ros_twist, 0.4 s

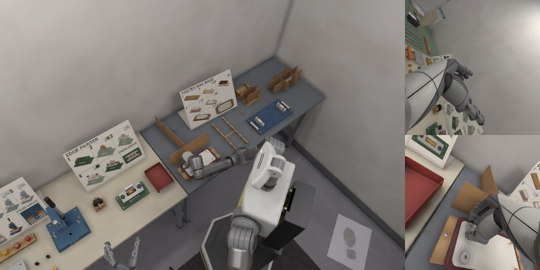R 532 -183 45, 0 0 -100, 78 -62 0, 26, tips 15 30 134, 25 72 135, 7 72 135, -11 43 71. L 508 452 488, 57 -81 17, -82 -57 2, 104, tips 9 10 133, 25 -112 135, 7 -113 135, -11 -113 131. Base. Camera 146 596 1735, 19 -51 -84, -91 -41 4

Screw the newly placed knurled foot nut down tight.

right_twist: {linear: {x: 0.001, y: 0.000, z: 0.001}, angular: {x: 0.00, y: 0.00, z: 0.94}}
right_gripper: {position: 0.025}
right_thumb: {thumb_x: 0.000, thumb_y: 0.000, thumb_z: 0.000}
right_index: {index_x: 0.000, index_y: 0.000, index_z: 0.000}
right_middle: {middle_x: 0.000, middle_y: 0.000, middle_z: 0.000}
right_ring: {ring_x: 0.000, ring_y: 0.000, ring_z: 0.000}
left_twist: {linear: {x: 0.000, y: 0.000, z: 0.000}, angular: {x: 0.00, y: 0.00, z: 0.00}}
left_gripper: {position: 0.104}
left_thumb: {thumb_x: 0.000, thumb_y: 0.000, thumb_z: 0.000}
left_index: {index_x: 0.000, index_y: 0.000, index_z: 0.000}
left_middle: {middle_x: 0.000, middle_y: 0.000, middle_z: 0.000}
left_ring: {ring_x: 0.000, ring_y: 0.000, ring_z: 0.000}
cmd_vel: {linear: {x: 0.000, y: 0.000}, angular: {z: 0.000}}
